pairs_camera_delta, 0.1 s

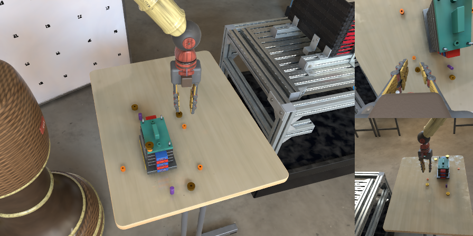R 26 -42 1012, 1 67 74, -100 5 -4, 36. Camera 1538, 1 -67 -74

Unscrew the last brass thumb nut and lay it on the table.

position x=-7 y=-19 z=-40 rotation rx=-0.1 ry=+7.3 rz=+8.9
